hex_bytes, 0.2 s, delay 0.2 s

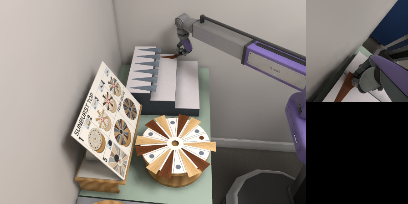R 113 969 1409, -53 84 13, 84 54 -2, 0, tips 16 42 121, 23 56 121, 9 52 124, -8 28 68, -17 30 58. Base. Camera 1109, -3 69 72, 100 4 0

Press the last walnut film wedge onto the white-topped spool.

8196D5729800800800FFF8008008008008008008017EE7F28017FF7F47FA8047EF800800800
